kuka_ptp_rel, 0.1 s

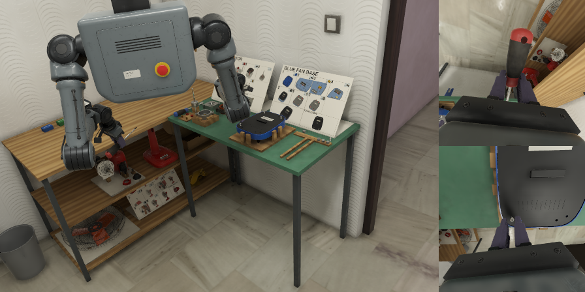R joints 5 11 -4 89 70 -102 158, 416 -366 112, 0 0 -100, -71 -70 0, 16. L joints -31 4 8 127 -43 -68 -4, 311 223 143, 37 -11 -92, 67 72 18, 27. Torso joints 602. Base. Camera -1210 -113 933, 86 -7 -51, -14 -98 -11

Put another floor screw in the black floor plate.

R: PTP_REL {A1 -0.05, A2 0.13, A3 -0.06, A4 0.11, A5 0.00, A6 -0.14, A7 0.07}
L: PTP_REL {A1 -0.06, A2 0.04, A3 -0.05, A4 0.02, A5 0.08, A6 0.02, A7 -0.01}
L: GRIP(0.0)
